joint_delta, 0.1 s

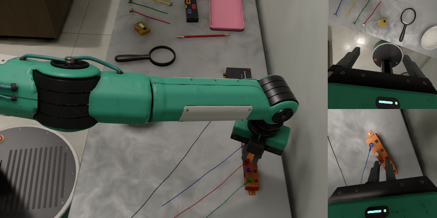R joints 92 20 -124 31 -60 75 -54, 816 -344 47, -1 0 -100, 87 -49 -1, 15. L joints 106 43 -85 106 -74 102 -115, 539 188 301, 0 0 -100, 0 -100 0, 110. Torso joints 632. Camera 566 -738 757, 7 62 -79, 99 -10 0

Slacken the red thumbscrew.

R492498501495499495498500
